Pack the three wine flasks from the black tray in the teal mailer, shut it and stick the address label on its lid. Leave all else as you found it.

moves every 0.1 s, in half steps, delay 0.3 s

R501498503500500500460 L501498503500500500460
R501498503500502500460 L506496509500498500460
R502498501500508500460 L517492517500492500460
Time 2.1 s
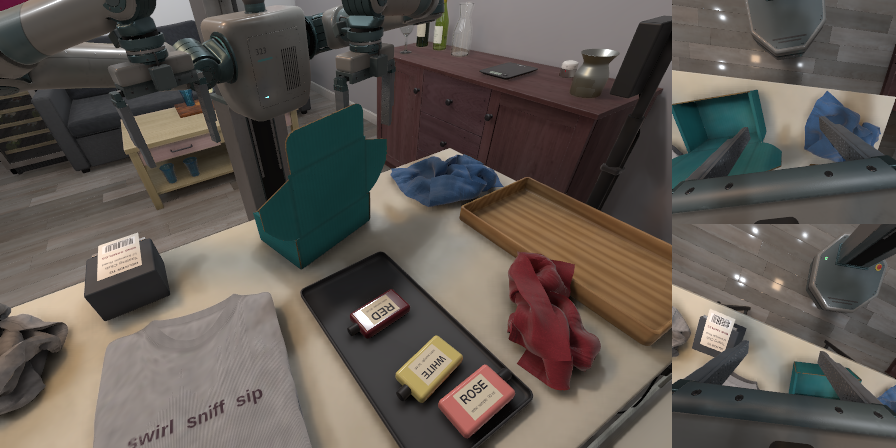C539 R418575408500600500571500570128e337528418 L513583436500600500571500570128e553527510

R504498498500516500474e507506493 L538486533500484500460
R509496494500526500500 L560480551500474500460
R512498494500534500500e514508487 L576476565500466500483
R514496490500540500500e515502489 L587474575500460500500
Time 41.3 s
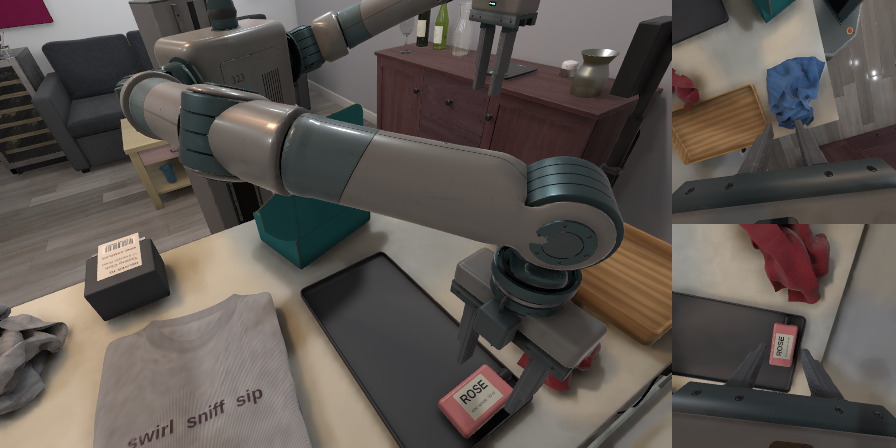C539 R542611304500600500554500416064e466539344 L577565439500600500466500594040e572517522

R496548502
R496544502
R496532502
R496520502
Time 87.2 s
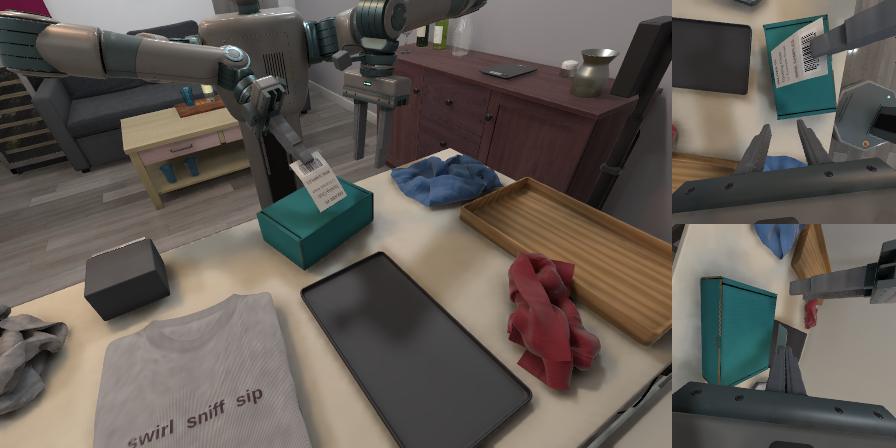C539 R481583404558557442541418460000e363523419 L512590414490599490429500570048e571521487

R485546514 L437514439508500491500
R480550518 L429516431510500490500
R479548520e491538492 L427516433510500490500
R481544521e495534494 L433520442507500490500
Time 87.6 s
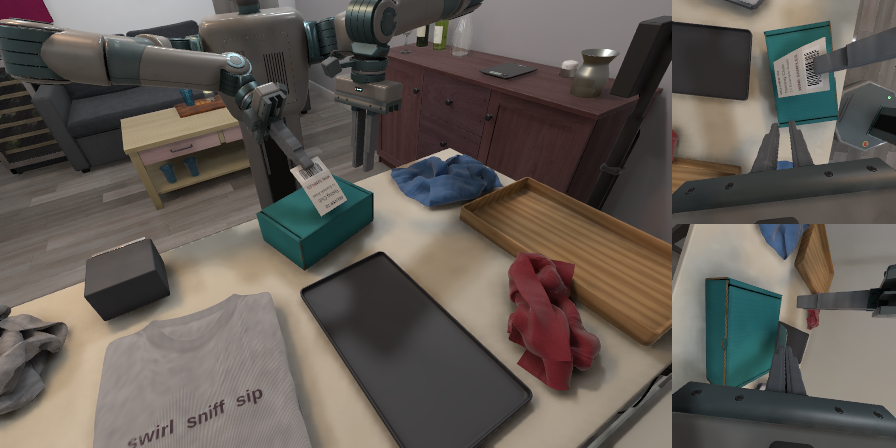C539 R480588405558557442541418460000e363526418 L507591409493599493429500570018e567521482

R485540519e495530494 L441524455506500492500
R490534515 L458532476
R492530512 L472538498
R496524509 L482542512
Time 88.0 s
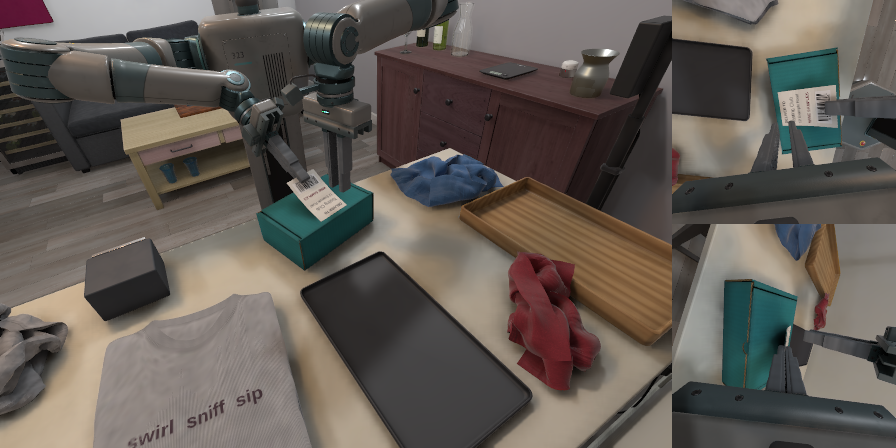C539 R476597408558557442541418460000e362532417 L495595397499600499429500570018e549522467

R498518506 L487538515e499514494
L489534512
R499504504 L494530508
L497524505
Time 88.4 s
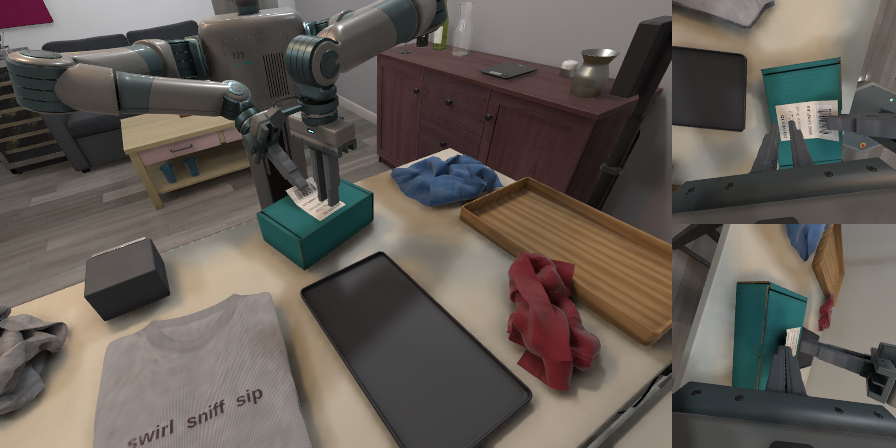C539 R475602409558557442541418460000e362537416 L489602395500600500429500570018e542525462

L501518503
L501512503498500499500
hold
L501512503498500496500
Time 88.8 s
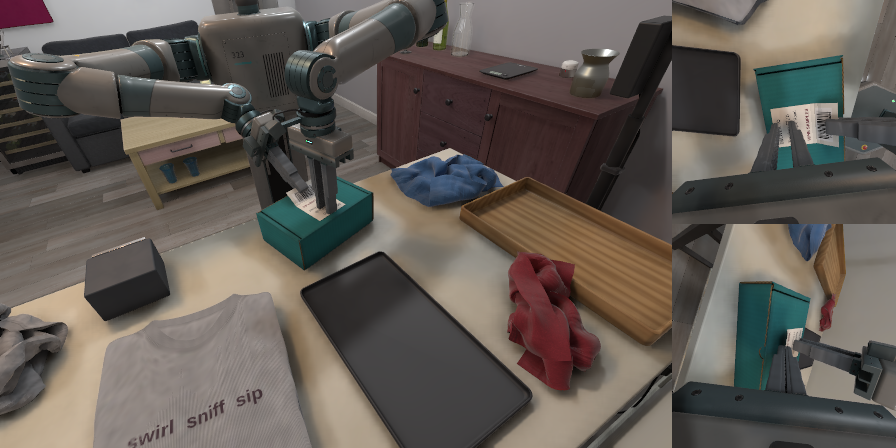C539 R475603409558557442541418460000e362539416 L488607396500600500429500570018e543527461

hold
L501510503497500498500
hold
L501510503497500498500
